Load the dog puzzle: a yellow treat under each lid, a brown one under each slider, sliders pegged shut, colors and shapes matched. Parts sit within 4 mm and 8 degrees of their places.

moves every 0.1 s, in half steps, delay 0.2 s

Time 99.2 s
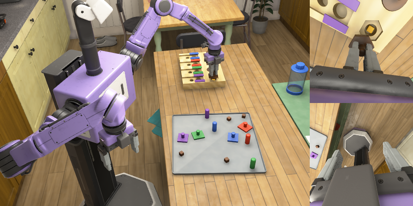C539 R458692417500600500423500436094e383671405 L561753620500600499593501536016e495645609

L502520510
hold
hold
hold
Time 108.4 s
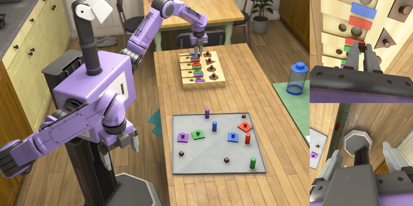C539 R458692417500600500423500436094e383671405 L544749668500600499599500511016e497649613

L479534590503512499500
L487538554
L494534526
L501522507
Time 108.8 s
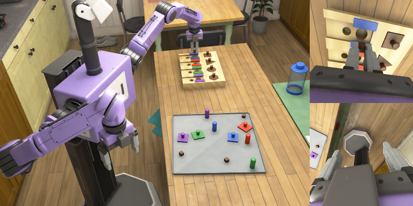C539 R458692418500600500423500436094e383671405 L540753687500600500600500502016e499660622

L500512500500500500500
hold
hold
hold
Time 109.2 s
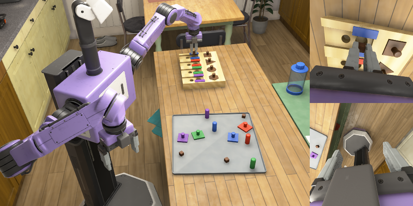C539 R458692417500600500423500436094e383671405 L540757688500600500600500502016e500664625

L500518500
L502534501
L500542500
L500536500
L500524500
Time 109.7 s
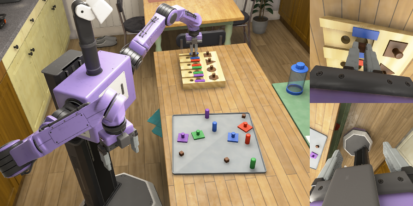C539 R458692417500600500423500436094e383671405 L540760688500600500600500502016e500665626

L500514500
hold
L501502498500500500505
hold
